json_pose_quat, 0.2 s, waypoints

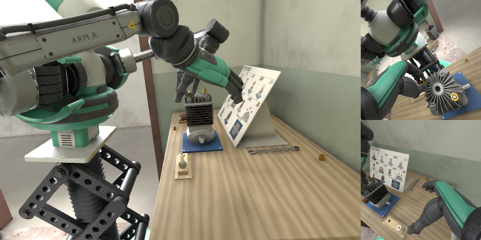R 420 -206 250, -8 57 -82, 99 15 0, 96, tips 15 -17 120, 21 111 121, 4 111 122, -13 112 119, -28 109 99. L 390 65 212, 0 -1 -100, 100 3 0, 5, tips 16 -37 124, 24 -58 125, 6 -55 124, -10 -43 56, -22 -42 51. Base. Camera 374 -680 347, -4 95 -30, 100 1 -9
{"right": {"position": [0.420, -0.206, 0.250], "rotation": [0.227, -0.623, -0.722, -0.198], "gripper": 0.096, "thumb": [0.015, -0.017, 0.120], "index": [0.021, 0.111, 0.121], "middle": [0.004, 0.111, 0.122], "ring": [-0.013, 0.112, 0.119], "little": [-0.028, 0.109, 0.099]}, "left": {"position": [0.390, 0.065, 0.212], "rotation": [0.006, 0.695, 0.719, -0.003], "gripper": 0.005, "thumb": [0.016, -0.037, 0.124], "index": [0.024, -0.058, 0.125], "middle": [0.006, -0.055, 0.124], "ring": [-0.010, -0.043, 0.056], "little": [-0.022, -0.042, 0.051]}, "base": [0.000, 0.000, 0.000]}

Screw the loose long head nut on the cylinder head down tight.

{"right": {"position": [0.420, -0.206, 0.251], "middle": [0.004, 0.111, 0.123], "little": [-0.028, 0.110, 0.099]}, "left": {"position": [0.388, 0.064, 0.213], "rotation": [0.002, 0.699, 0.715, -0.002], "gripper": 0.006, "thumb": [0.015, -0.036, 0.124], "index": [0.024, -0.059, 0.125], "middle": [0.006, -0.056, 0.124], "little": [-0.021, -0.041, 0.051]}}
